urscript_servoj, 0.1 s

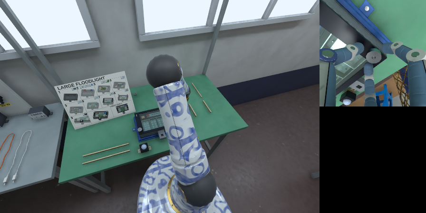R joints -12 41 -36 116 42 35 113, 454 -127 882, 1 -1 -100, -97 -24 -1, 37, tips 0 -26 147, 22 13 147, -28 6 147. Torso joints 585. Base. Camera 14 129 1605, 61 -19 -77, -29 -96 0
servoj([-0.2037, 0.7189, -0.6309, 2.0297, 0.7364, 0.6137, 1.9658])
rq_move(189)
set_thumb([0.000, -0.026, 0.147])
set_index([0.022, 0.013, 0.147])
set_middle([-0.028, 0.006, 0.147])
set_torso([0.585])
set_base([0.000, 0.000, 0.0000])

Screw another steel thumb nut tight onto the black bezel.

servoj([-0.2033, 0.7143, -0.6338, 2.0419, 0.7366, 0.6057, 1.9638])
rq_move(204)
set_thumb([0.000, -0.021, 0.147])
set_index([0.017, 0.010, 0.147])
set_middle([-0.022, 0.013, 0.147])
set_base([0.000, 0.000, -0.0004])
